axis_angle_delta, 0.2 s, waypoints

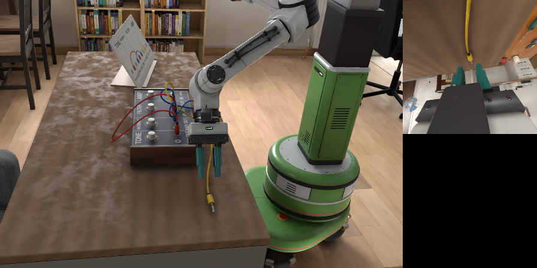R 514 625 67, -1 61 -79, -100 -2 0, 30. Base. Camera 667 1435 655, -13 -85 -50, -99 12 6

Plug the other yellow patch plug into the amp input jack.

position: 0.0 0.5 -0.8; rotation: 0.26 -0.96 0.08 0.1
base: 0.0 0.0 0.0
